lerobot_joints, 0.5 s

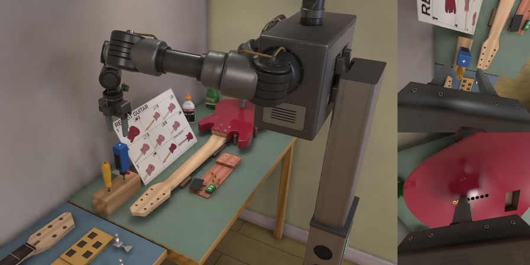R joints 75 51 -121 56 -48 14 14, 502 -582 90, 0 0 -100, -100 1 0, 0. L joints 98 15 -119 67 -68 18 52, 635 209 286, 0 0 -100, -100 2 0, 60. Torso joints 938. Base. Camera -228 1084 951, 45 -75 -49, -86 -51 -1
{"right_j1.pos": 74.6, "right_j2.pos": 51.1, "right_j3.pos": -121.2, "right_j4.pos": 56.1, "right_j5.pos": -47.6, "right_j6.pos": 14.0, "right_j7.pos": 13.8, "right_grip.pos": 0, "left_j1.pos": 98.2, "left_j2.pos": 15.4, "left_j3.pos": -118.8, "left_j4.pos": 66.8, "left_j5.pos": -67.9, "left_j6.pos": 17.5, "left_j7.pos": 51.7, "left_grip.pos": 54, "t1.pos": 937.7, "forward.pos": 0.0, "left.pos": 0.0, "turn_left.pos": 0.0}

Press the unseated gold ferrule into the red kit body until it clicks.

{"right_j1.pos": 70.6, "right_j2.pos": 47.8, "right_j3.pos": -121.3, "right_j4.pos": 49.0, "right_j5.pos": -45.2, "right_j6.pos": 17.4, "right_j7.pos": 12.7, "right_grip.pos": 0, "left_j1.pos": 98.1, "left_j2.pos": 15.4, "left_j3.pos": -118.9, "left_j4.pos": 66.8, "left_j5.pos": -67.8, "left_j6.pos": 17.5, "left_j7.pos": 51.7, "left_grip.pos": 54, "t1.pos": 937.3, "forward.pos": 0.0, "left.pos": 0.0, "turn_left.pos": 0.0}
